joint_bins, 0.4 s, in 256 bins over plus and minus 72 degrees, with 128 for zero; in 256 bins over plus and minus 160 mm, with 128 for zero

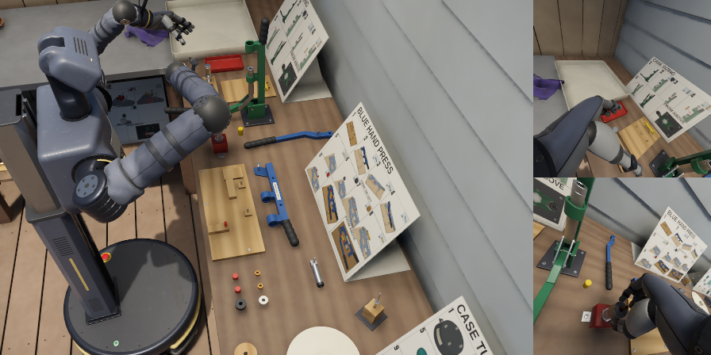R joints 114 -8 -102 98 84 -97 131, 435 102 112, 0 1 -100, 88 -47 0, 17, tips 15 24 124, 15 69 125, 6 43 74, -10 40 66, -21 39 59. L joints -14 70 59 139 66 -95 111, 413 411 259, 68 -40 -61, -42 -90 13, 96, tips 15 12 123, 21 -106 124, 4 -106 125, -13 -107 122, -28 -104 102. Torso joints 612. Base. Camera 217 -1043 1172, 21 62 -75, 95 -31 1

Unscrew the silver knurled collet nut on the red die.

124 127 131 125 127 121 133 0 129 136 126 129 118 126 128 128 126 128 128 126 129 129 126 128 128 128 128 128 128 128 255 128 128 128 128 128 128 128 128 128 128 128 128 128 128 128 128 128 128 128
